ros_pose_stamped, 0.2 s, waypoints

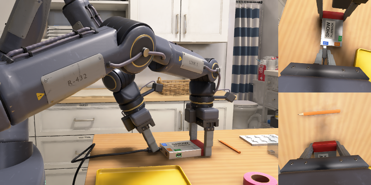R 604 109 14, 0 0 -100, 2 -100 0, 75. L 464 126 23, 43 1 -90, 2 -100 0, 15. Camera 256 -543 285, 24 96 -15, 97 -24 0
right_pose: {position: {x: 0.6040, y: 0.1086, z: 0.0143}, orientation: {x: 1.000, y: 0.009, z: 0.001, w: 0.002}}
right_gripper: {position: 0.0749}
left_pose: {position: {x: 0.4642, y: 0.1258, z: 0.0229}, orientation: {x: -0.975, y: -0.009, z: -0.221, w: 0.002}}
left_gripper: {position: 0.0148}

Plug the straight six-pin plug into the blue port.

right_pose: {position: {x: 0.5995, y: 0.1096, z: 0.0130}, orientation: {x: 1.000, y: 0.009, z: -0.007, w: 0.005}}
right_gripper: {position: 0.0648}
left_pose: {position: {x: 0.4711, y: 0.1252, z: 0.0237}, orientation: {x: -0.974, y: -0.009, z: -0.228, w: -0.001}}
left_gripper: {position: 0.0001}
